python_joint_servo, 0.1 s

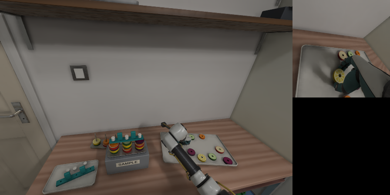R joints 15 37 96 2 -94 71, 444 -532 19, 0 1 -100, 28 -96 -1, 43, tips 15 17 125, 24 75 126, 6 75 125, -10 40 66, -22 40 59. Torso joints 292. Base. Camera 110 -53 622, 76 -48 -44, -52 -86 4
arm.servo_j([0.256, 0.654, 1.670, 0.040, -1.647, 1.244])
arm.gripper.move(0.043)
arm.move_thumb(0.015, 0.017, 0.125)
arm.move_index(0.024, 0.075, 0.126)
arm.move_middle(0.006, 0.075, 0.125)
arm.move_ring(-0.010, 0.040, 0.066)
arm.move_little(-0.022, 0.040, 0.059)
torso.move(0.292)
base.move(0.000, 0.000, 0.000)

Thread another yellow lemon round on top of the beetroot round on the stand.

arm.servo_j([0.259, 0.662, 1.678, 0.048, -1.659, 1.243])
arm.gripper.move(0.027)
arm.move_thumb(0.015, 0.019, 0.124)
arm.move_index(0.024, 0.071, 0.126)
arm.move_middle(0.006, 0.071, 0.125)
arm.move_ring(-0.010, 0.040, 0.065)
